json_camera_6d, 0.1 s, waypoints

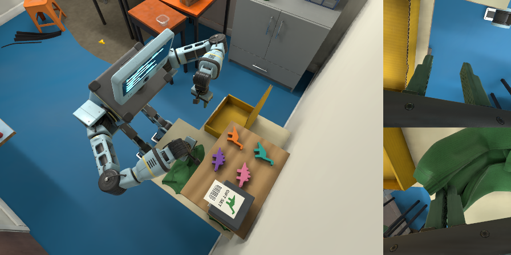R 4 107 1114, 28 8 96, -49 87 7, 4. L 57 -136 1237, 3 47 88, -80 -51 30, 40. Base. Camera 1936, -3 -46 -89
{"right": {"position": [0.004, 0.107, 1.114], "rotation": [0.824, 0.490, -0.285, -0.491, 0.868, 0.073], "gripper": 0.004}, "left": {"position": [0.057, -0.136, 1.237], "rotation": [-0.594, 0.720, -0.359, -0.804, -0.515, 0.298], "gripper": 0.040}, "base": [0.000, 0.000, 0.000]}

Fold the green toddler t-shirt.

{"right": {"position": [-0.023, 0.138, 1.086], "rotation": [0.824, 0.488, -0.288, -0.467, 0.873, 0.140], "gripper": 0.000}, "left": {"position": [0.057, -0.136, 1.237], "rotation": [-0.594, 0.720, -0.358, -0.804, -0.515, 0.298], "gripper": 0.040}, "base": [0.000, 0.000, 0.000]}
